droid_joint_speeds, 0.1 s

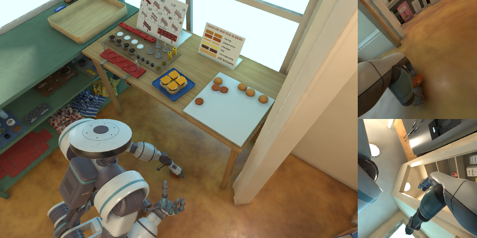R joints -6 16 2 144 34 71 55, 326 -287 849, 48 34 81, -7 -91 42, 119, tips 21 -14 152, 30 130 154, 6 130 154. L joints 59 22 -63 61 75 -20 -60, 561 33 0, 2 -4 -100, -42 91 -4, 21, tips 24 -30 133, 25 -87 135, 9 -54 93. Torso joints 147. Base. Camera 182 -603 1998, 32 45 -83, 77 -64 -5

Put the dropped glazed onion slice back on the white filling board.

[0.00, 0.00, 0.00, 0.00, 0.00, 0.00, 0.00, 0.00, 0.000, 0.000, 0.000, 0.000, 0.000, 0.000, 0.000, 0.000, 0.000, 0.01, -0.01, 0.00, -0.02, 0.03, 0.00, -0.03, 0.85, 0.001, -0.016, 0.001, 0.000, 0.000, 0.000, 0.000, 0.000, 0.000, 0.000, 0.000, 0.000, 0.00]
